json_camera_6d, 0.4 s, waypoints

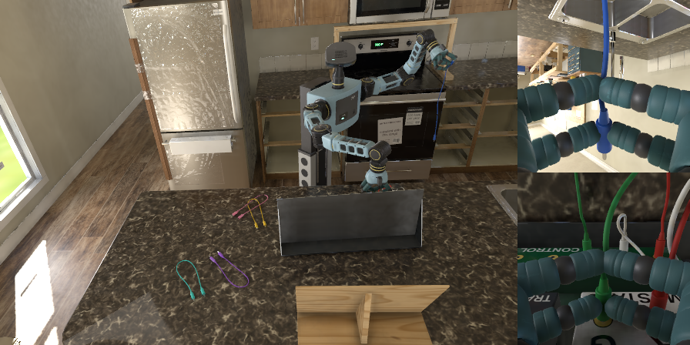R 491 97 1574, 9 81 57, 100 -8 -4, 0, tips 19 -4 108, 19 6 107, -19 8 106, -19 -9 107. L 976 -530 1892, 43 85 -31, 88 -32 35, 0, tips 19 4 107, 19 -7 110, -19 -10 107, -19 10 107. Base. Camera 1146, -8 -84 -54
{"right": {"position": [0.491, 0.097, 1.574], "rotation": [-0.010, -0.575, 0.818, 0.996, -0.075, -0.041], "gripper": 0.000, "thumb": [0.019, -0.004, 0.108], "index": [0.019, 0.006, 0.107], "middle": [-0.019, 0.008, 0.106], "ring": [-0.019, -0.009, 0.107]}, "left": {"position": [0.976, -0.530, 1.892], "rotation": [-0.196, 0.427, 0.883, 0.882, -0.317, 0.350], "gripper": 0.000, "thumb": [0.019, 0.004, 0.107], "index": [0.019, -0.007, 0.110], "middle": [-0.019, -0.010, 0.107], "ring": [-0.019, 0.010, 0.107]}, "base": [0.000, 0.000, 0.000]}

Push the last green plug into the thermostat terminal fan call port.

{"right": {"position": [0.491, 0.102, 1.569], "rotation": [-0.009, -0.577, 0.817, 0.996, -0.075, -0.042], "gripper": 0.000, "thumb": [0.019, 0.008, 0.097], "index": [0.019, -0.013, 0.090], "middle": [-0.019, -0.008, 0.090], "ring": [-0.019, 0.008, 0.090]}, "left": {"position": [0.976, -0.528, 1.889], "rotation": [-0.197, 0.424, 0.884, 0.882, -0.318, 0.349], "gripper": 0.000, "thumb": [0.019, -0.007, 0.097], "index": [0.019, 0.013, 0.089], "middle": [-0.019, 0.008, 0.091], "ring": [-0.019, -0.008, 0.091]}, "base": [0.000, 0.000, 0.000]}
